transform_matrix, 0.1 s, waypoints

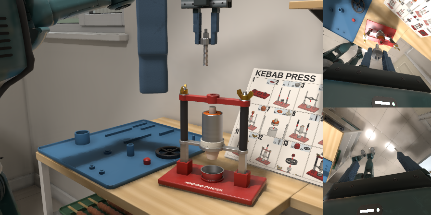R 378 -325 383, 0 0 -100, 0 -100 0, 110. L 510 233 375, 0 0 -100, 89 -46 -1, 29. Base. Camera 376 -652 425, 3 97 -24, 100 -3 -2
right matrix: 1.000 -0.001 0.001 0.378 -0.001 -1.000 -0.001 -0.325 0.001 0.001 -1.000 0.383; gripper: 0.110
left matrix: 0.462 0.887 -0.004 0.510 0.887 -0.462 0.005 0.233 0.003 -0.006 -1.000 0.375; gripper: 0.029
base: 0.000 0.000 0.000

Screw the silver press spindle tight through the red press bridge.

right matrix: 1.000 -0.001 0.001 0.378 -0.001 -1.000 0.000 -0.325 0.001 0.000 -1.000 0.383
left matrix: 0.470 0.883 0.001 0.527 0.883 -0.470 0.002 0.217 0.002 0.000 -1.000 0.339; gripper: 0.019
